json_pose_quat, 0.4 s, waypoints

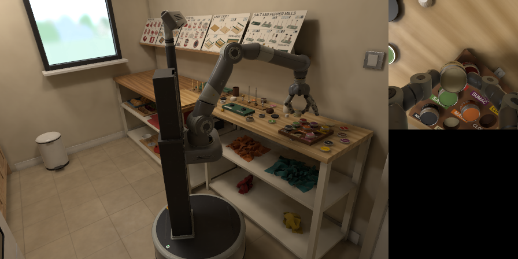R 646 141 93, 7 8 -99, 93 -37 3, 37, tips 0 -31 175, 30 100 174, 0 29 177, -30 101 174. Base. Camera 3 -1243 675, 2 91 -42, 100 -5 -8
{"arm": {"position": [0.646, 0.141, 0.093], "rotation": [0.015, -0.825, -0.562, -0.050], "gripper": 0.037, "thumb": [0.000, -0.031, 0.175], "index": [0.030, 0.100, 0.174], "middle": [0.000, 0.029, 0.177], "ring": [-0.030, 0.101, 0.174]}, "base": [0.000, 0.000, 0.000]}

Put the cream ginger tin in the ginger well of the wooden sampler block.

{"arm": {"position": [0.611, 0.044, 0.093], "rotation": [0.000, -0.826, -0.563, -0.022], "gripper": 0.022, "thumb": [0.000, -0.011, 0.169], "index": [0.030, 0.098, 0.175], "middle": [0.000, -0.002, 0.165], "ring": [-0.030, 0.096, 0.176]}}
